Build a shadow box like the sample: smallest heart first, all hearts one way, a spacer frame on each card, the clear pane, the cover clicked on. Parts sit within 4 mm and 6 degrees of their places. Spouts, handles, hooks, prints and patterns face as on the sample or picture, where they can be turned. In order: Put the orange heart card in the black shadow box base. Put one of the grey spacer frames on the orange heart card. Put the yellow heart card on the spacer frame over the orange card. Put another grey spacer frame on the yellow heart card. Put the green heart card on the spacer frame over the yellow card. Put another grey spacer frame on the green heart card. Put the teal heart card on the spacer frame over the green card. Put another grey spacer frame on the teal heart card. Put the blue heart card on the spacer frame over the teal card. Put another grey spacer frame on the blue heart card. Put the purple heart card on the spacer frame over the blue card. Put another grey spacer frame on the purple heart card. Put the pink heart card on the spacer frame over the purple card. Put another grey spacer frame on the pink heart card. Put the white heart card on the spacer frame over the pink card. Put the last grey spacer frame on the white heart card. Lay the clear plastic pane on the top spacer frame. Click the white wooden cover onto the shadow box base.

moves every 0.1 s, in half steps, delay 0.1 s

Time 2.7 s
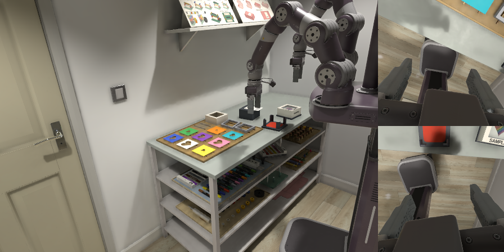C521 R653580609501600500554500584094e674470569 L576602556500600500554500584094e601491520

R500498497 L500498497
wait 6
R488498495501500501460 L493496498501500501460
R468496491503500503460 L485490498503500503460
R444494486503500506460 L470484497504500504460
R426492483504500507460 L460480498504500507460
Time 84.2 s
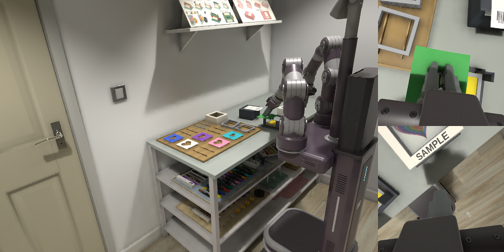C521 R680633640498600510598500522000e680531582 L613636627461583539571500571012e620550549

L529498499502500501500
L517498499
L508498498
hold
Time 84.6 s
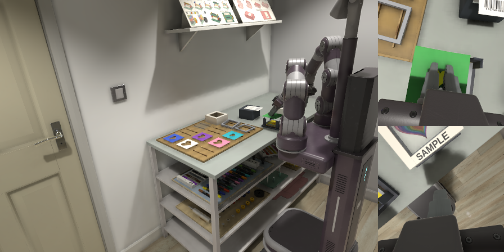C521 R680633640498600510598500522000e680531581 L620636627460582540571500571012e624551549

hold
hold
hold
hold
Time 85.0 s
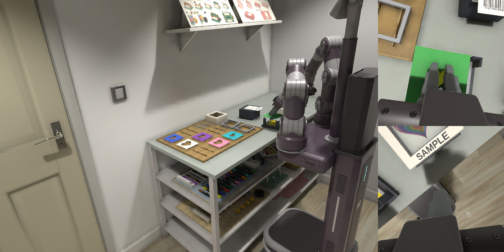C521 R680633640498600510598500522000e680531581 L621636627460582540571500571012e624551549

L497498498
hold
hold
hold
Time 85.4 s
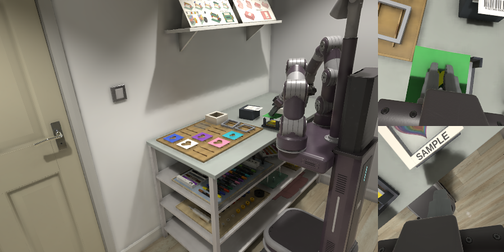C521 R680633640498600510598500522000e680531581 L620636626460582540571500571012e624551549

hold
L509500508
L518502516
L526510523
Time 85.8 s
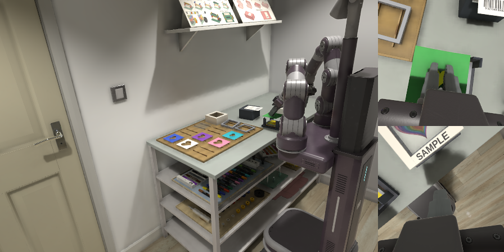C521 R680633640498600510598500522000e680531582 L621636627460582540571500571012e624551549

L526518523501500498500
L516524515
L506524506
L500530500
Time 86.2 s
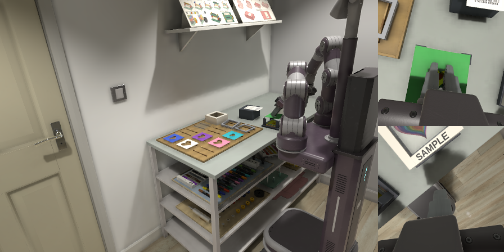C521 R680633640498600510598500522000e680531581 L626639632460583540571500571012e627555554

L499536497
L499536497
L499530497
L498520499
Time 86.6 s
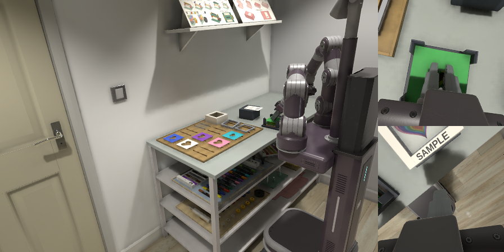C521 R680633640498600510598500522000e680531581 L626647632460583540571500571012e628559557

L498512499
hold
hold
hold
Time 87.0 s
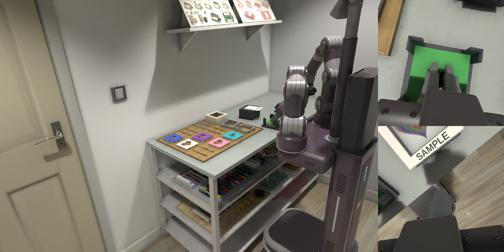C521 R680633640498600510598500522000e680531581 L626650632460583540571500571012e629560558

L499498497500500500496
hold
hold
hold
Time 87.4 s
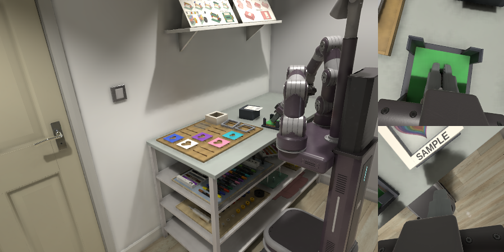C521 R680633640498600510598500522000e680531581 L626650632460583540571500571007e629560557

hold
hold
hold
hold
